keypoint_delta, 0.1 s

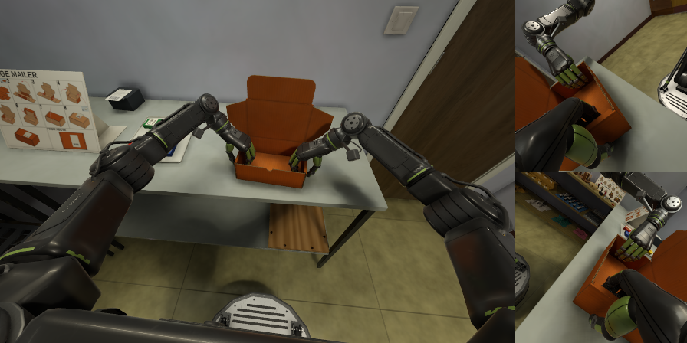R 158 493 425, -6 100 -5, -99 -5 14, 26, tips 16 26 124, 21 68 125, 4 67 125, -12 67 121, -28 69 109. L -64 492 474, 0 100 -6, -97 2 25, 25, tips 17 -27 124, 21 -68 126, 4 -67 125, -13 -67 122, -27 -66 110. Base. Head 6 49. Camera 1349, 0 75 66, 100 0 0

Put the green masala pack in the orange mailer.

R500473495510500503496501507t499496500i500503501m500504500r500505500l501505500 L497472494492500507509501504t498505500i500497500m500495500r500495500l500492500 B500500500
